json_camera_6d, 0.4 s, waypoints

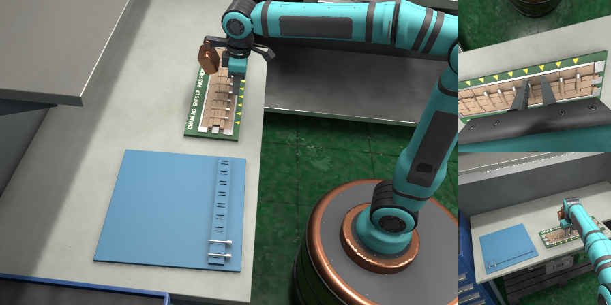R 21 -189 1318, -4 68 73, -9 73 -68, 23. Camera 896, 5 -68 -73
{"arm": {"position": [0.021, -0.189, 1.318], "rotation": [0.995, 0.093, -0.030, -0.088, 0.730, -0.678], "gripper": 0.023}}

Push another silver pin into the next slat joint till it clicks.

{"arm": {"position": [0.018, -0.059, 1.197], "rotation": [0.994, 0.105, -0.031, -0.098, 0.723, -0.684], "gripper": 0.023}}
